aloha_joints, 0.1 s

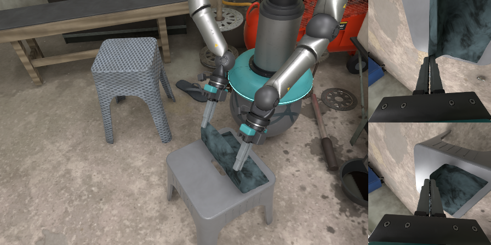R joints 53 8 -118 63 8 -44 37, 456 16 409, 61 13 -78, -78 25 -57, 2. L joints 20 7 -10 54 4 -40 84, 524 209 408, 56 4 -83, -81 26 -53, 2. Torso joints 20. Camera 962 473 1158, -45 -51 -73, -69 72 -8
[0.355, 0.127, -0.173, 0.943, 0.064, -0.691, 1.459, 0.03, 0.918, 0.134, -2.053, 1.107, 0.145, -0.764, 0.649, 0.02, 0.020]

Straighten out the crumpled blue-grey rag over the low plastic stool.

[0.335, 0.121, -0.170, 0.922, 0.014, -0.688, 1.483, 0.03, 0.843, 0.097, -2.050, 1.059, 0.062, -0.797, 0.699, 0.00, 0.020]
